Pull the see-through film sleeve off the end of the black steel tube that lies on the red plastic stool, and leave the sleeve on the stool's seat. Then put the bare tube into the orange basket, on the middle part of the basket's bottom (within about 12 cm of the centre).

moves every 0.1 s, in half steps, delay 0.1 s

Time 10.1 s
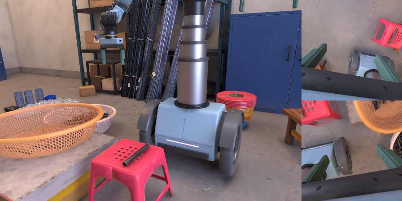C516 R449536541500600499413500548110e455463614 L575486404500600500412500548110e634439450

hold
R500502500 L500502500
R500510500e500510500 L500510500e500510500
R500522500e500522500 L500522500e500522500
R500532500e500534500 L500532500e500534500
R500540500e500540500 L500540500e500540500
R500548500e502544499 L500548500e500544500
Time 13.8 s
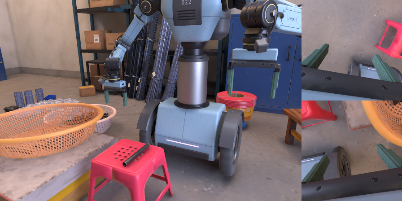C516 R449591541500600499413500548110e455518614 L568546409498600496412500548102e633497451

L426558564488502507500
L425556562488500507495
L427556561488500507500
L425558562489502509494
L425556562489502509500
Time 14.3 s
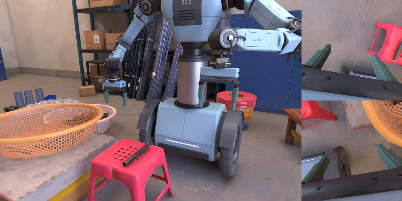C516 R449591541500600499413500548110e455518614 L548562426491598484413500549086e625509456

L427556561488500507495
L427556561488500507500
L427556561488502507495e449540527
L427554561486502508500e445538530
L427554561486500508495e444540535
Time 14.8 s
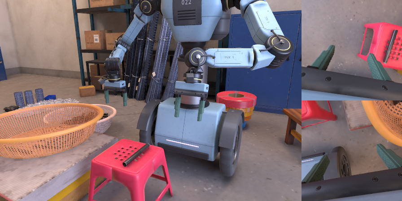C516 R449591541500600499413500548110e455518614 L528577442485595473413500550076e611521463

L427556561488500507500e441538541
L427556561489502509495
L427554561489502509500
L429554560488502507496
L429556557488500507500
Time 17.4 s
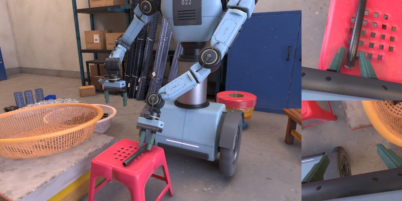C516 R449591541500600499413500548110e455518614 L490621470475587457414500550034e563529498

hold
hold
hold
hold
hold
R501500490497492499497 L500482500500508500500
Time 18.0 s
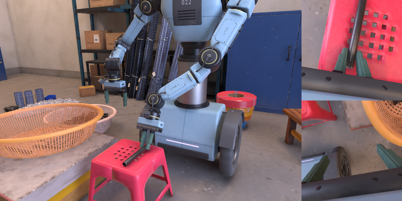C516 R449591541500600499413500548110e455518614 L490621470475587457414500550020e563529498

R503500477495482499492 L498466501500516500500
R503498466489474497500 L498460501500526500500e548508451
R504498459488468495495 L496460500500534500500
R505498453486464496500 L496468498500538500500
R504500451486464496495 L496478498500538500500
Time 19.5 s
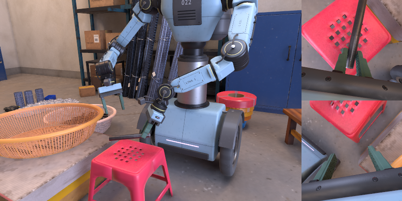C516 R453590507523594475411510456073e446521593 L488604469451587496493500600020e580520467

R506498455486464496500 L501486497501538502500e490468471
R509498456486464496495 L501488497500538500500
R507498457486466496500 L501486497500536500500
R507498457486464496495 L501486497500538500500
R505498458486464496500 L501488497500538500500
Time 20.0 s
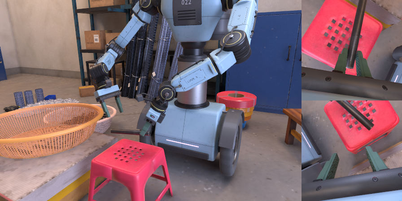C516 R455590495535590473431506428058e446523582 L488601468453587514528500596020e577513461

R506498459487466498497 L500488500500536500500
R506498466490472499500 L500488500501530502500
R504498475492478498500 L501490497501524502500
R501500486496488498500 L502496499500514500500
hold
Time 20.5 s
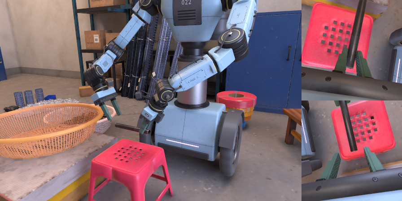C516 R457589487543587475449500414055e446523572 L488598468457587525551500586020e575512461

hold
hold
R508512498500500500495
R518526494500502500487
R523534491
R520532491500502500494
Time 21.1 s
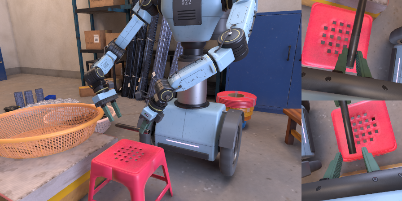C516 R459593486543587475449501414042e449525570 L488598468457587525551500586020e575512461

R516528491
R510520494
R505510497
R502504499
hold
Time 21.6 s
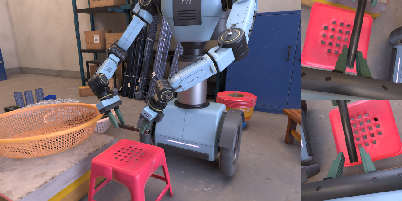C516 R462598484543587475448501414036e451527568 L488598468457587525551500586020e575512461

R500500500498500501464
hold
hold
hold
hold
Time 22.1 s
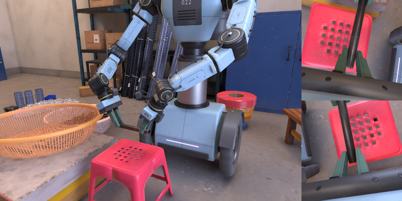C516 R462598484542587474448500415019e451527568 L488598468457587525551500586020e575512461

hold
R491500505 L503500498
R481500511 L509500495
R468500521 L516500488
R453502530 L528502481
R443502533504500502500 L533504476
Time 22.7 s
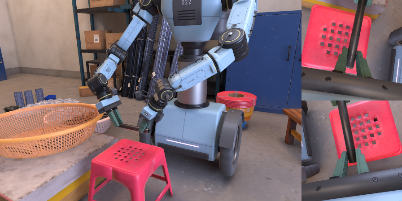C516 R458598486543586473448500415019e450526571 L489598468457586526551500586020e577512460

R452500528 L525500483
R461498525 L519500489
R472498519 L514500492
R484500509
L502500499
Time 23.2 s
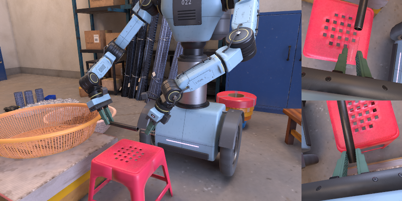C516 R448598493543587475448501414019e447524573 L495598464457587525550500586020e582512458

hold
hold
R488494507500508500500 L498504501500496500500
R473490518501518502500 L495508503500490500500
R458488531502528503500 L490512506500482500500
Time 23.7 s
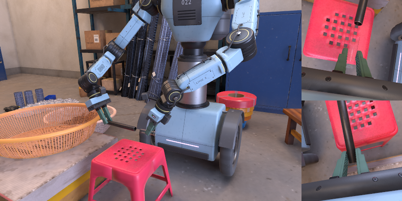C516 R445597495540587473443500418019e446523576 L494599464456587524548500588020e581512459

R451486540502534503500 L487516505500478500500
R445484541501538502500 L485518506500476500500e486504508
R445486541502538503500 L485518506500476500500
R449490539502538503500 L486516504500476500500
R450492538502538503500 L487516505500476500500
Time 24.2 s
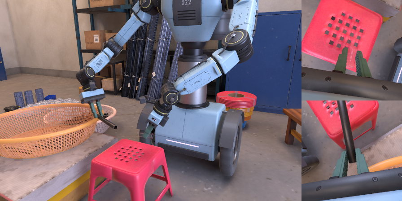C516 R431594505526589463419500442019e443518591 L490604466452587514528500596020e578514461

R450494538502538503500 L487518505498476501500
R449494536502538503500 L485518506498476501500
R453494534504538502500 L485518506500476500500
R454496536505538504500 L486516504500476500500
R454498536503538505500 L487518505500476500500
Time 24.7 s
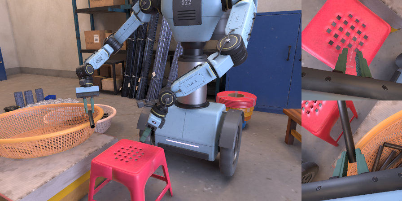C516 R418593515509591460403498474019e442514600 L487608467450587503506500600020e575518467

R454498536502538503500 L487520505500476500500
R454498536502538503500 L488522507500476500500
R454498536503538505500 L489524504500476500500
R457498537503536505500 L490528503500480500500
R456500535502536503500 L492530502500486500500
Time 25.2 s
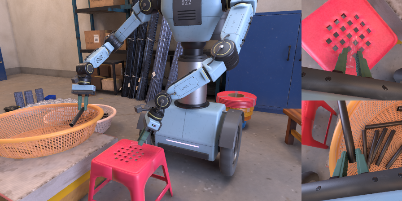C516 R405592525491592462401494510019e443511606 L484615468451587492484500599020e571523476

R455500538502538503500 L496528500
R457500537502538503500e512508509 L497524499
R457502537503538505500 L500518500
R457506537503538505500 L500510500498500501500
R457506537503538505500
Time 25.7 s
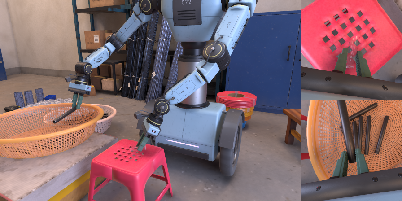C516 R393593535476592470411491544019e445513608 L483621469451587491481500598020e566525483

R458508539504538502500 L499502498500500500510
R457510537502538503500 L499502498500500500508
R458512536503536505500 L500500500500500500520
R467510531503530505500
R474506522502522503500
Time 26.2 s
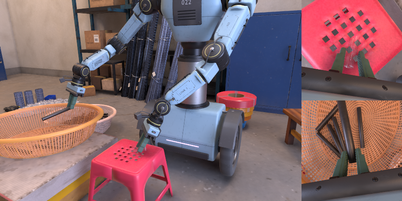C516 R382596545465592483431486571019e447517606 L483621469451587491481500598040e566525483

R486504513501512502500
hold
hold
hold
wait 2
R499520498 L503478501
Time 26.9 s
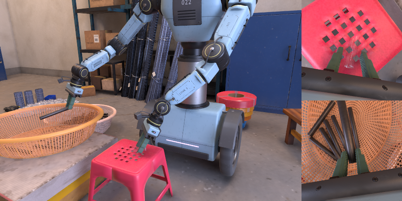C516 R380597546463592486435486574019e448517605 L483621469451587491481500598040e566525483

R499546498501500502500 L506454503500500500505e540490446
R499570498 L519432501
R499584498501500502500 L529418502502500499515
R499588498502500503500 L540412497
R499584498 L545416497500500500519
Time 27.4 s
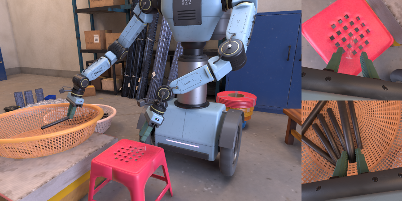C516 R380615546462592487435484574019e450525592 L489602468451587490481500598055e582521467

R502572499 L543432498
R500552500 L530450499
R500536500 L516474500502502499500
R500524500
R500512500
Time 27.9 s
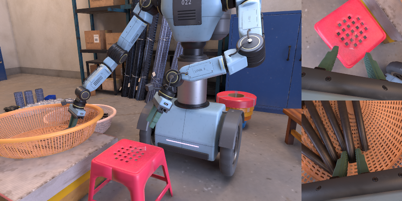C516 R380629546462592487435484574019e451527575 L496591468451587491481500598060e591517460

hold
hold
R500500500500500500517
hold
hold
hold
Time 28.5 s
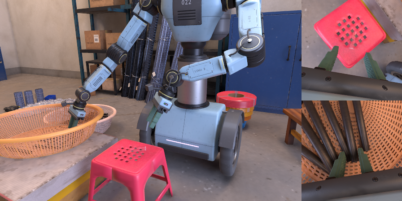C516 R380629546462592487435484574036e450527574 L496591468451587491481500598060e591517460

R500498500
R500480500
R498458501500500500505
R498434501
R499418498500500500507
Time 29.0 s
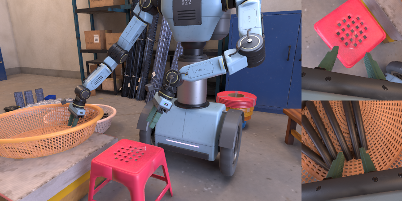C516 R380623546462592487435483574041e451526587 L495591468451587491481500598060e591517460

R498410497
R494410494500500500508
R492410493
R493414495500500500504
R493428495
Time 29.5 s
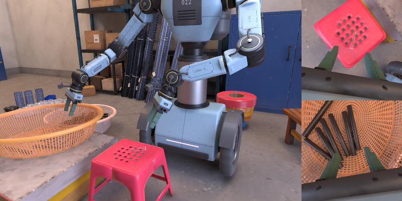C516 R379599545461591488435483574060e447518603 L495591468451587491481500598060e591517460

R495448496
R496472498
hold
hold
hold
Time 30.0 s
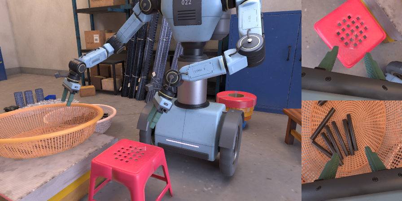C516 R378589544461591488435483574060e445515605 L496591468451587491481500598060e591517460

R502500499
hold
hold
hold
hold
hold
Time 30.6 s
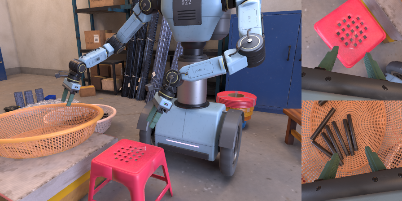C516 R378589544461591488435483574060e445515605 L495591468451587491481500598060e591517460

hold
hold
hold
hold
hold
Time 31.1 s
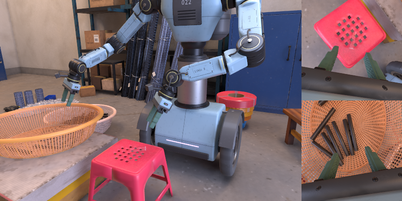C516 R378589544461591488435483574060e445515605 L496591468451587491481500598060e591517460

done
